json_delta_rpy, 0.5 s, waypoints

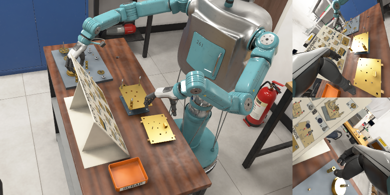R 642 -376 949, 0 0 -100, 100 1 0, 23, tips 15 28 124, 23 66 125, 7 66 126. L 559 122 1032, 0 0 -100, -42 91 0, 96, tips 15 12 123, 21 -106 124, 4 -106 125. Base. Camera 1267 646 1892, -55 -48 -68, -73 67 12

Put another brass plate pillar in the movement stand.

{"right": {"position": {"x": -0.5, "y": 1.6, "z": -41.5}, "rotation": {"roll": -0.1, "pitch": -0.2, "yaw": -0.1}, "thumb": {"thumb_x": 0.1, "thumb_y": 0.2, "thumb_z": 0.0}, "index": {"index_x": 0.0, "index_y": 0.1, "index_z": 0.0}, "middle": {"middle_x": 0.0, "middle_y": 0.1, "middle_z": 0.0}}, "left": {"position": {"x": 0.0, "y": 0.0, "z": 0.1}}, "base": {"forward": -0.1, "left": -0.1, "turn_left": 0.0}}
